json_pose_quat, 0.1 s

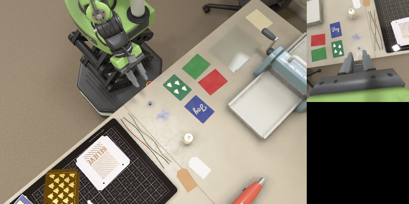R 121 368 149, -1 55 -84, 100 0 -1, 29. Camera 342 679 969, -23 -25 -94, -74 67 0
{"arm": {"position": [0.121, 0.368, 0.149], "rotation": [0.205, -0.677, -0.678, -0.199], "gripper": 0.029}}

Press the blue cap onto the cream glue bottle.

{"arm": {"position": [0.120, 0.373, 0.122], "rotation": [0.167, -0.692, -0.682, -0.169]}}
